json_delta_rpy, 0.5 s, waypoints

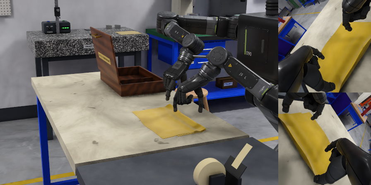R 423 -42 76, 4 -8 -100, 91 41 0, 51, tips 15 1 125, 15 92 126, 6 44 75, -10 40 66, -22 40 59. L 453 125 75, 0 0 -100, -90 43 0, 51, tips 15 -2 125, 15 -92 126, 6 -44 74, -10 -41 65, -22 -39 59. Base. Camera 1103 1321 535, -34 -90 -28, -93 36 0

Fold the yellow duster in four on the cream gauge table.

{"right": {"position": {"x": 2.9, "y": 52.6, "z": -6.4}, "rotation": {"roll": -5.8, "pitch": -2.4, "yaw": 32.4}, "grip": 0.53, "thumb": {"thumb_x": 0.1, "thumb_y": 0.1, "thumb_z": 0.0}, "index": {"index_x": 0.0, "index_y": 0.1, "index_z": 0.0}, "middle": {"middle_x": 0.0, "middle_y": 0.0, "middle_z": 0.1}, "ring": {"ring_x": -0.1, "ring_y": -0.2, "ring_z": -0.4}, "little": {"little_x": 0.8, "little_y": -0.8, "little_z": 0.6}}, "left": {"position": {"x": 37.7, "y": -46.5, "z": -5.9}, "rotation": {"roll": 0.0, "pitch": 0.2, "yaw": -32.1}, "grip": 0.52, "thumb": {"thumb_x": 0.6, "thumb_y": 0.4, "thumb_z": 0.0}, "index": {"index_x": 0.2, "index_y": -0.4, "index_z": 0.1}, "middle": {"middle_x": 0.0, "middle_y": 0.0, "middle_z": 0.1}, "ring": {"ring_x": 0.0, "ring_y": -0.2, "ring_z": -0.6}, "little": {"little_x": 0.1, "little_y": 0.0, "little_z": 0.1}}}
